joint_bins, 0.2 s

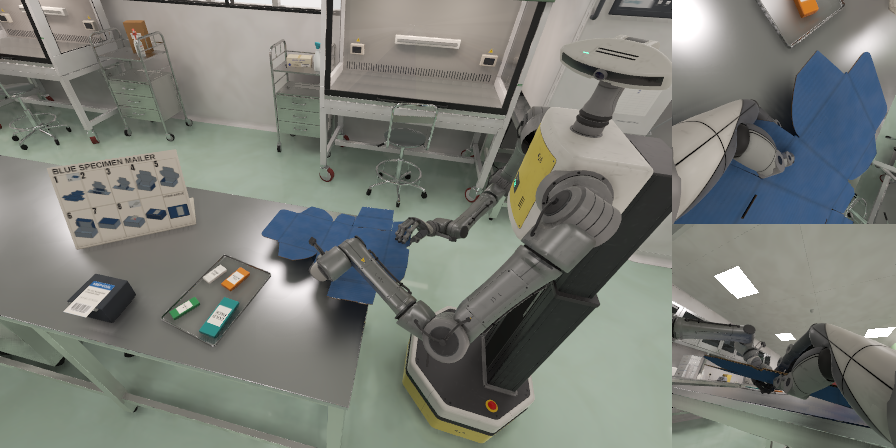R joints -6 34 -57 111 40 32 -4, 412 -23 57, 50 81 -29, 47 2 88, 0, tips 17 42 134, 24 56 134, 7 58 136, -11 59 131. L joints 25 29 -25 94 56 -67 105, 666 133 54, 4 -94 -35, -47 -33 82, 0, tips 17 -42 133, 24 -59 135, 6 -53 134, -11 -66 131. Torso joints 783. Base. Camera 427 874 894, 20 -72 -66, -96 -29 3

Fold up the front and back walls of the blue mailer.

128 127 129 125 132 123 131 0 128 128 128 128 128 128 128 128 128 128 128 128 119 128 128 132 122 149 104 0 128 128 128 128 128 128 128 127 128 128 129 128 128 128 128 128
